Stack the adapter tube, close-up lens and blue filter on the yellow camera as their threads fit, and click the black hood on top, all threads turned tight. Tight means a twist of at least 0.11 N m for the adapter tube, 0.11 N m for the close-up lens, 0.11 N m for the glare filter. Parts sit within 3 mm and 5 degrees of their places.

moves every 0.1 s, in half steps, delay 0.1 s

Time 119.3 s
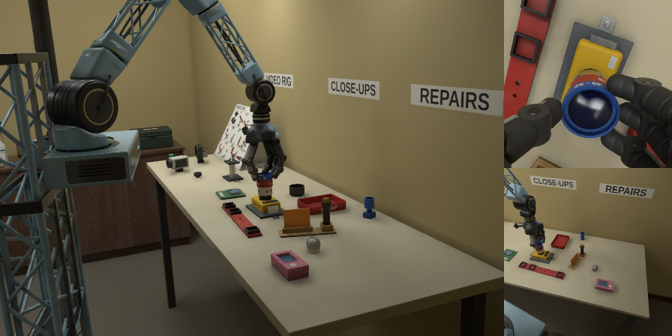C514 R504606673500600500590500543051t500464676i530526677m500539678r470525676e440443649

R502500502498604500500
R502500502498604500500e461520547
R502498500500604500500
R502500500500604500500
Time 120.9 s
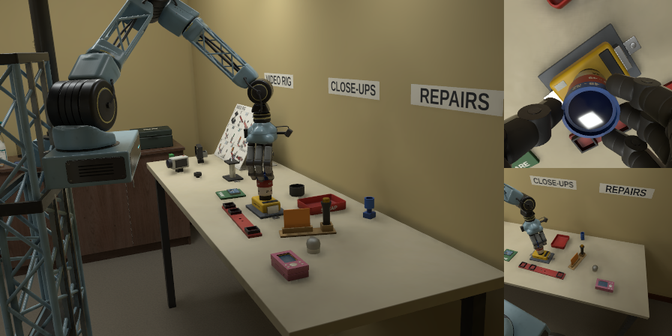C514 R504606673500600500469500405051t500464676i530525677m500539678r470526677e418459675

hold
hold
R500500498500500500500
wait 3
R500500500500500500500
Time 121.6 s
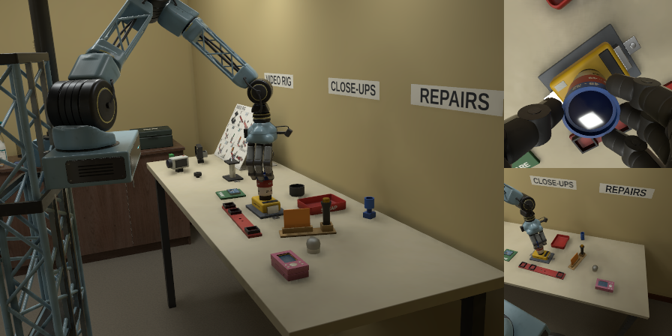C514 R504606673500600500469500405051t500464676i530525677m500539679r470526677e418459675

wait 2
Rt500515496r500497498
R500500498t500511498m500488498r500498499
R500500498500504500500t500503500m500496500r500499500
R498500496500506500500t500499500i500501500m500501500r500500501
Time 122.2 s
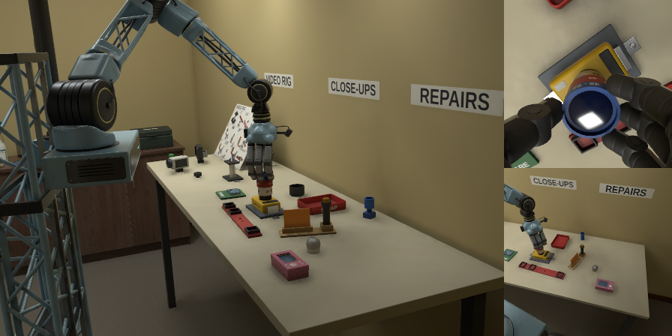C514 R504606673500600500469500405052t500464676i530525677m500539679r470527676e418459675

R498500496500506500500r500501500
Ri500502500m500501500r500501500
R500500498t500500499i500502500m500501500r500502500
R500494498500494500500t500498499i500504500m500504500r500504500
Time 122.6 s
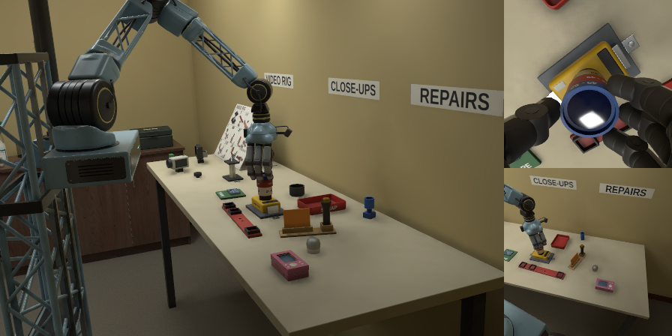C514 R504606673500600500467500406056t500462676i530527677m500541679r470528677e418459675

R500482498500478500500t500494500i500510501m500507500r500511501
R500468500500458502500t500489500i500516501m500509499r500515501
R500462500500434502500t500487500i500518501m500510499r500517501
R502462500500418500500t500492500e511456460
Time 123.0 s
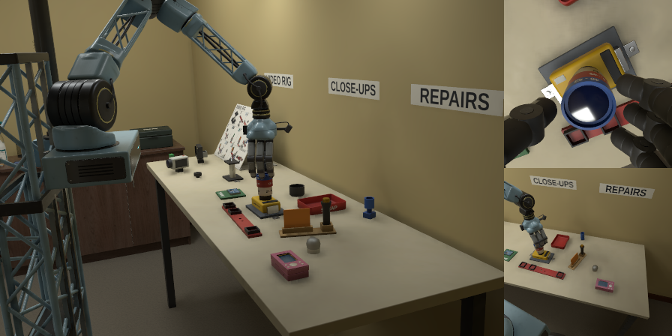C514 R504601673500600500486500401069t500455676i530538678m500548678r470539678e418456672

R502468502502410500500m500503500e513458458
R506472510502408500500m500499500r500503500
R523476532500408500500
R539478551500408500500m500497500
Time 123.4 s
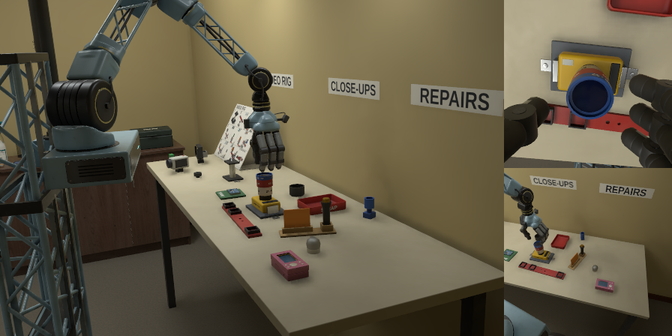C514 R506595675500600500554500416079t500449676i530548678m500551678r470548678e422447663

R545488563500408502500m500497500
R549496565500408502500i500501500e546518497
R549500565500408500500e548524501
R547504565502408500500e550526499
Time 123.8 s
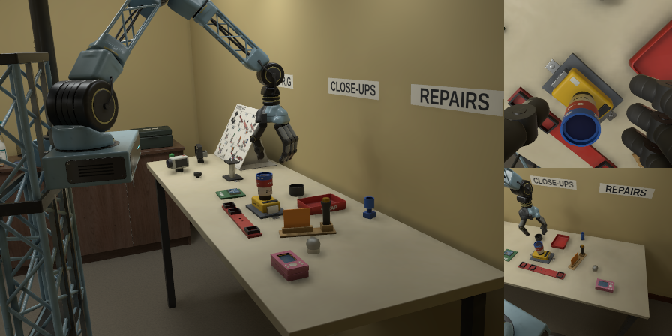C514 R515593687500600499591500458076t500449676i530548678m500549678r470548678e429448661

R547506565502408500500
R547510563502410500500
R547516565502410500500
R545524561502408500500
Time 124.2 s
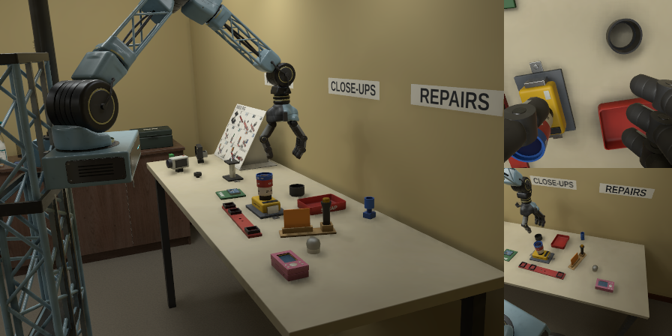C514 R524594700500600499598500521076t500449676i530548678m500549678r470548678e439454661

R543536557502408500500
R539546551502408500500e558554503
R531558543502408500500e556556503
R523566532502408500500e554552497
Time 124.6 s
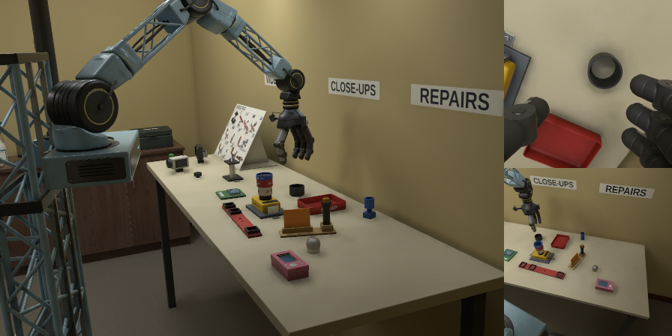C514 R533604712500600499559501581076t500449676i530548678m500549678r470548678e454467662

R514566518504408500500e550544491
R508560508504414500500e544534487
R502542504502428500500
R500526502502448500500
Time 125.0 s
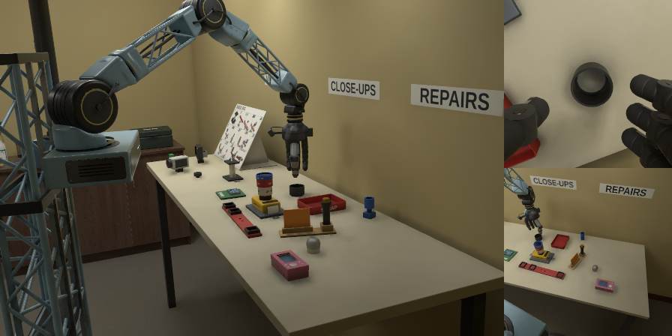C514 R535615715500600500504500600076t500449676i530548678m500549678r470548678e463475660

R498512498500472500500
hold
hold
R500498500
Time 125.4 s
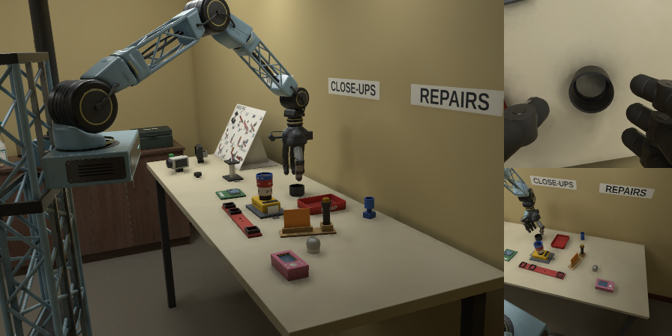C514 R535617715500600499492501600076t500449676i530548678m500549678r470548678e465476659

hold
hold
R500532504t500502500i500498500m500498500r500498500
R500564508t500501500i500499500m500499500r500499500
R498580506t500506500i500497500m500497500r500497500
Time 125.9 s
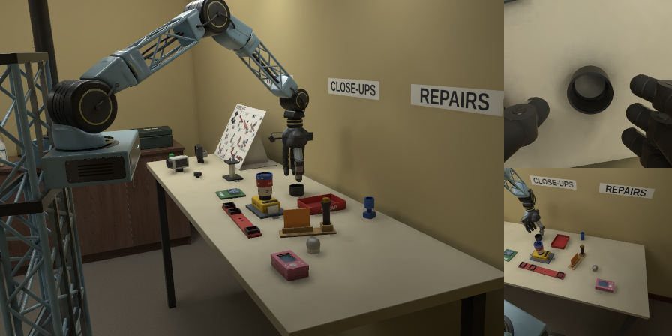C514 R535620715500600499492501600075t500450676i530548678m500548678r470548678e465477659

R500562504t500501500i500499500m500499500r500499500
R498532498502500498500t500502500m500499500r500499500
Rt500508499i500495500m500495500r500495500
R500500500t500501500i500499500m500499500r500499500
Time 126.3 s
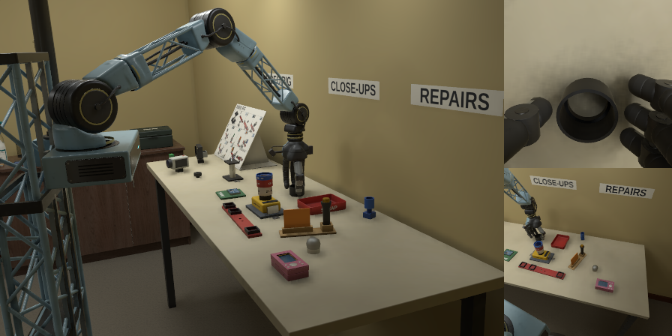C514 R535631716500600500492500600070t500453676i530546678m500546678r470546678e468485662

Rt500504500i500498500m500498500r500498500
Rt500497500r500501500
Rt500503500i500497500m500496500r500496500
Rt500505500i500495500m500495500r500495500
Rt500505500m500495500
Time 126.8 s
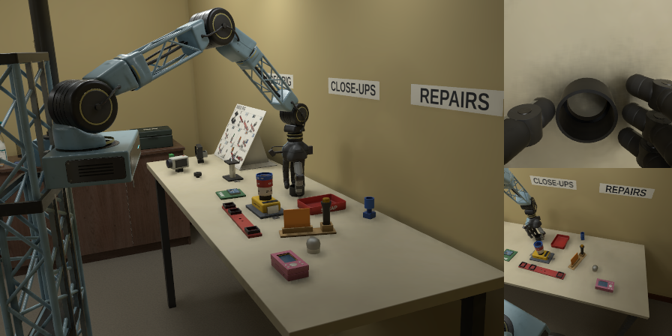C514 R535631716500600500492500600064t500456675i530543678m500543678r470543678e468485662

Rt500505500i500495500m500495500r500495500
Rt500505500i500495500m500495500r500495500
Ri500495500m500495500r500495500
Rt500499500i500495500m500500499r500495500
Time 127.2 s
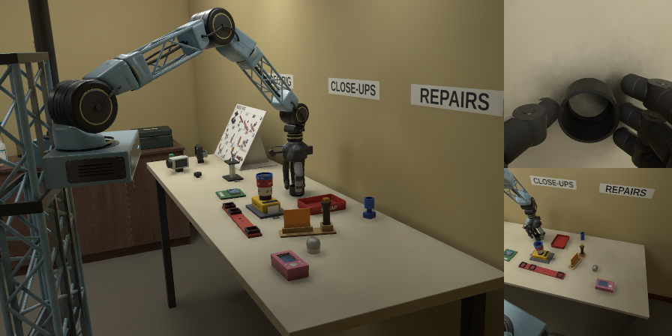C514 R535631716500600500492500600055t500461676i530537678m500539678r470537678e468485662

Ri500495500r500495500
Ri500495500r500495500
Ri500495500r500495500
Ri500495500m500501501r500495500
